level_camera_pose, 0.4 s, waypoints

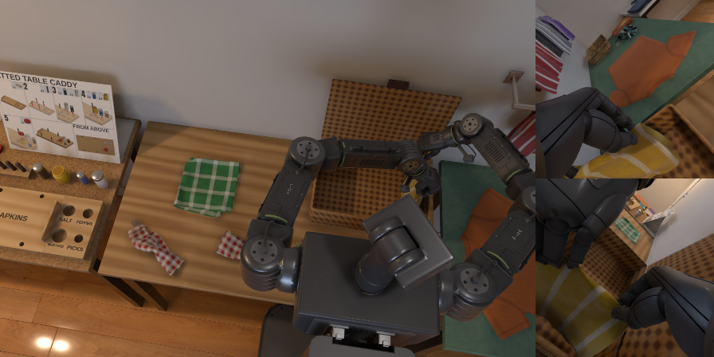R 493 1213 691, 0 100 0, -99 0 14, 0, tips 16 34 104, 18 46 106, 3 41 105, -10 38 102, -23 40 92. L 476 1213 570, 0 100 0, -99 0 15, 0, tips 13 -29 105, 18 -42 105, 2 -41 106, -11 -39 103, -24 -40 92. Base. Camera 1420, 1 89 45, 100 -1 0
R623803423500600500401500514000t500500500i500500500m500500500r500500500l500500500 L619803392500600500401500515000t500500500i500500500m500500500r500500500l500500500 B500500500

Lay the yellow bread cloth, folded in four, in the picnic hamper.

R623807423500600500401500514000t500526487i498482492m501493496 L619807392500600500401500515000t504470486i497516492m502508496r500502499
